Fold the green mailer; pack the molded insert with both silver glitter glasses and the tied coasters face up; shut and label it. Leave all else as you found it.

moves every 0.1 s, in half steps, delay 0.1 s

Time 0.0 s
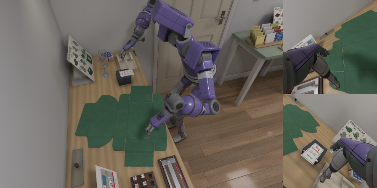C546 R466705561500600500409500459096t515488623i521606624m504606625r487607622e517634638 L512719393500600500591500540096t515512623i521394624m504394625r487393622e596708422

hold
R488500491499500504500
R471500476495500509500
R459500466494500515500
R457502466493500517500e462556494
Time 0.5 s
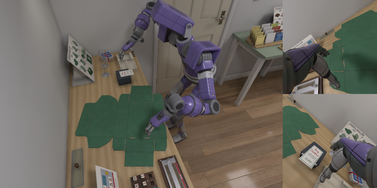C546 R462705558496600498409496459096t515488623i521606624m504606625r487607622e514639638 L512719393500600500591500540096t515512623i521394624m504394625r487393622e596708422

R470502467490500522500e475530493
R485500465486500527500e483516493
R494500476490500520500e489514495
R499500489495500509500e496508499
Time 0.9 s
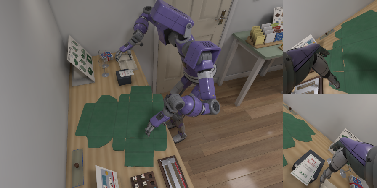C546 R456705550480598491411478460096t515488623i521606624m504606625r487607622e508647637 L512719393500600500592500540096t515512623i521394624m504394625r487393622e596708422

hold
hold
R502504501 L500500500
R500512500e499520502 L500510500e515490490
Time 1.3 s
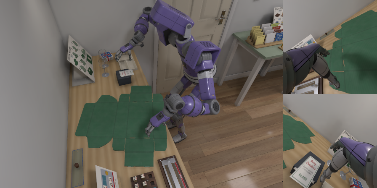C546 R456705550478597490411476461096t515488623i521606624m504606625r487607622e508648636 L512719393500600500592500540096t515512623i521394624m504394625r487393622e596708422

R498522499501500498500e499540504 L500522500e528484479
R498524499e499542502 L502524501e532480473
R500514500e499524502 Le527476478
R500504500
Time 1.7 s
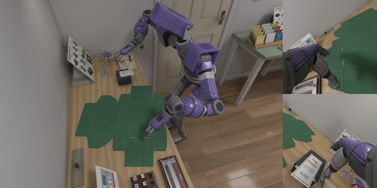C546 R456709550479597490411477460096t515488623i521606624m504606625r487607622e507654637 L512722393500600500592500540096t515512623i521394624m504394625r487393622e600705418

L498498499
Le501496498
hold
hold
